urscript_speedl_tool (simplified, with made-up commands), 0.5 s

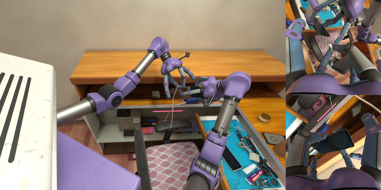R 364 546 576, -17 78 60, -15 -62 77, 67, tips 0 -43 177, 116 0 176, 2 44 178, -115 0 177. L 242 494 571, 52 66 -54, 39 -75 -54, 1, tips 0 9 177, 115 0 177, 0 -11 178, -116 0 177. Camera 852, 2 71 71, 100 -2 0

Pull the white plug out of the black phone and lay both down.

right: speedl(in_tool([-0.091, -0.163, 0.080, 0.39, -0.19, -0.13]), a=5)
right: rq_move(187)
right: set_thumb([0.000, 0.000, 0.000])
right: set_index([0.000, 0.000, 0.000])
right: set_middle([0.000, 0.000, 0.000])
right: set_ring([0.000, 0.000, 0.000])
left: speedl(in_tool([-0.001, -0.007, 0.012, 0.00, -0.03, 0.33]), a=5)
left: rq_move(255)
left: set_thumb([0.000, 0.000, 0.000])
left: set_index([0.000, 0.000, 0.000])
left: set_middle([0.000, 0.000, 0.000])
left: set_ring([0.000, 0.000, 0.000])
